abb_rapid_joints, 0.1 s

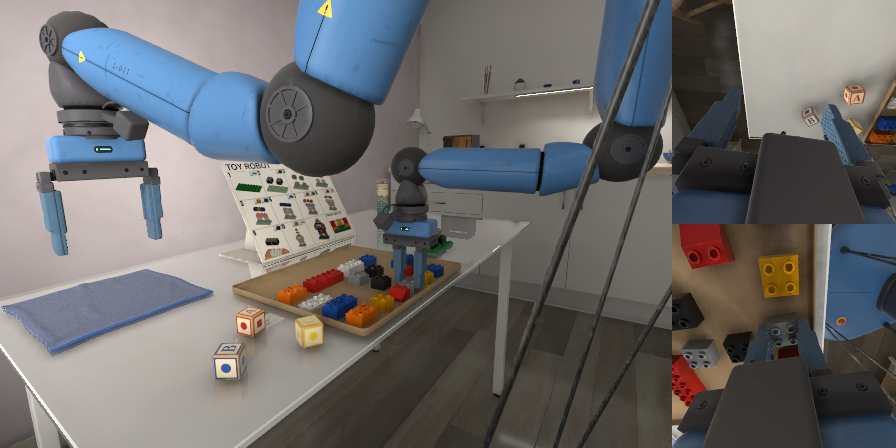R joints -19 -6 98 0 -93 98, 382 -109 27, 0 0 -100, -98 -20 0, 30. L joints 20 19 96 0 -115 -20, 508 373 183, 0 0 -100, 0 -100 0, 94. Torso joints 714. Base. Camera -17 484 276, 70 -69 -19, -70 -71 -3
T_ROB_R: MoveAbsJ [-19.5,-5.5,98.0,0.0,-92.6,98.1], vmax, fine, tool0;
T_ROB_R: g_MoveTo 30.4;
T_ROB_L: MoveAbsJ [20.1,18.9,95.8,0.0,-114.7,-20.1], vmax, fine, tool0;
T_ROB_L: g_MoveTo 94.0;
Set_torso [714.4];
Set_base [0.0,0.0,0.0];

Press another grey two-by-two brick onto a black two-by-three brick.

T_ROB_R: g_MoveTo 1.4;
